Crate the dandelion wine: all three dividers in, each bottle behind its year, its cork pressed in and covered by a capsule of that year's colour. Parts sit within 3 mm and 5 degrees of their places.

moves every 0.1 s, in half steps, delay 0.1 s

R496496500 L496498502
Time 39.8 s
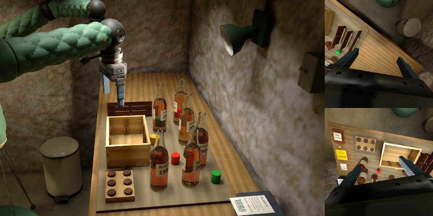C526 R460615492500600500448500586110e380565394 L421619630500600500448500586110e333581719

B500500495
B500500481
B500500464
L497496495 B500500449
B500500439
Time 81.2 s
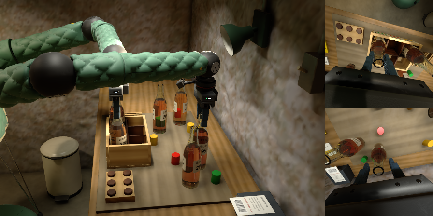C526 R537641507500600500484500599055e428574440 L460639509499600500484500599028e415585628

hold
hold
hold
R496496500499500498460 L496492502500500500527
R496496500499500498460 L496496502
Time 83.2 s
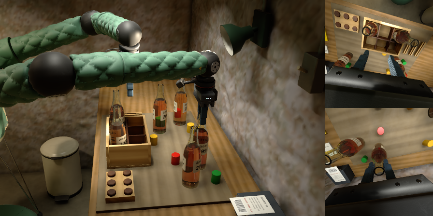C526 R537641507500600500484500599028e428573440 L474622528500600500484500599055e412580638

R479452512 L567500598
R457436526 L564502597
R438428541 L564502597
R428430548 L563502595
R422434554 L567506598
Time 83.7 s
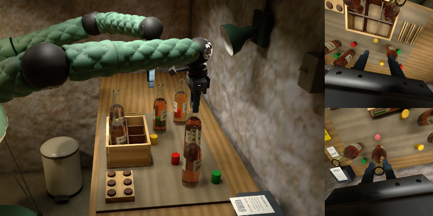C526 R528630512500600500484500599028e424567438 L490623550500600500484500599055e410582648

R421442555 L568506595
R417442557 L569506597
R415442558e491478509 L568506595
R415446558 L564506593
R415452558 L563508591
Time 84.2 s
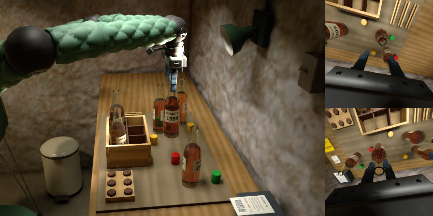C526 R508616526500600500484500599028e417557436 L508625575499600500484500599055e410587654

R412460560 L557508583
R408470561 L548508572
R408478561 L533510553
R410484561e503488521 L518514533
R421490552 L506512515
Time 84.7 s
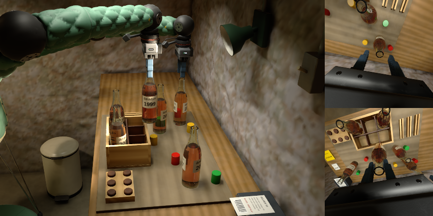C526 R485610541500600500484500599028e412549437 L521628593499600500484500599055e411591654

R434498545
R452502533 L498498501
R469506522
R484504509
R493500504
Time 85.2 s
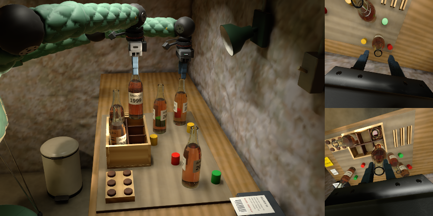C526 R472612550500600500484500599028e410546439 L522629594500600500484500599055e411592654

hold
hold
hold
hold
hold
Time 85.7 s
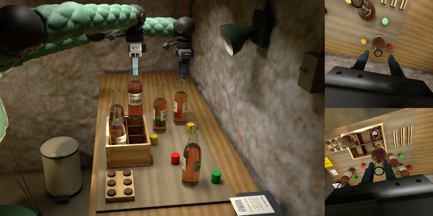C526 R472612550500600500484500599028e410546439 L522629594500600500484500599055e411592654

R497492504
hold
hold
R496494502
hold
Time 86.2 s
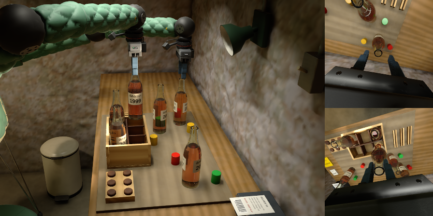C526 R472612550500600500484500599028e410546439 L522629594500600500484500599055e411592654

R496494502 L496500500
R495500503 L497516499e508516482
R495506503 L498532501
R495516503 L498546501
R496526502 L498548501
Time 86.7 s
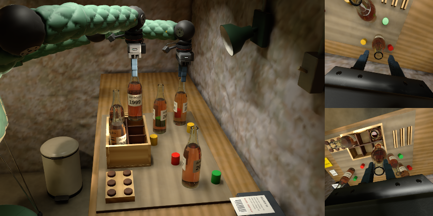C526 R472614550500600500484500599028e411546439 L522634594500600500484500599055e411593655

R496544502 L496536502
R497560499e530534509 L496520502
R496570500e533538510 L496506500
R496568500e532536512
R496554502
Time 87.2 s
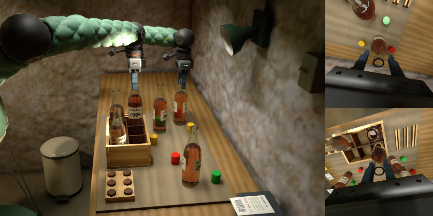C526 R472630550500600500484500599028e414551439 L522642593500600500484500599055e412597656

R496540502
R496524502
R496510502
R496500502
hold
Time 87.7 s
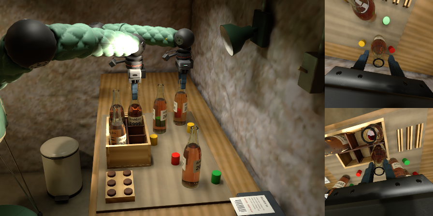C526 R472639550500600500484500599027e416554439 L522642593500600500484500599055e411597656

hold
hold
hold
R496494502
hold
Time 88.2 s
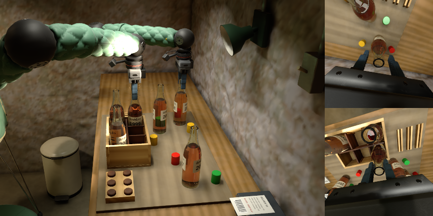C526 R472639550500600500484500599027e416554439 L522642593500600500484500599055e412597656

hold
hold
hold
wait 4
R496496502500500500528 L496496502499500498460
L496496502499500498460
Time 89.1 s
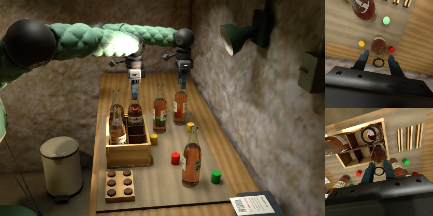C526 R472639550500600500484500599027e416554439 L522642593500600500484500599055e412597656

L496496502500500500460
L498498501500500500466
hold
hold
R498498501
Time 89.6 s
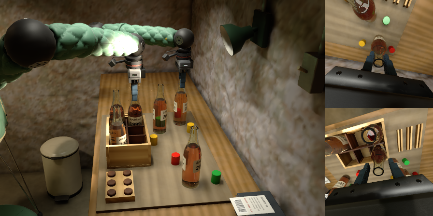C526 R472638550500600500484500599055e416554439 L522642593500600500484500599027e411597656

hold
R498492501
R496476502
R498456501 L496498502
R502440495
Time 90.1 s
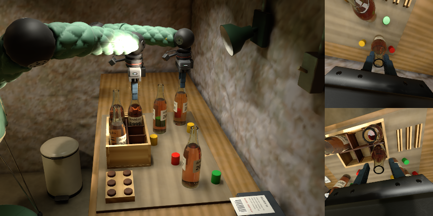C526 R472636550500600500484500599055e416554439 L522642593500600500484500599027e412597656

R512434484 L496492500
R528442464 L497480495
R543456445e502518478 L498464483
R556468424e504528470 L498450458
R564482413e507532471 L493440433
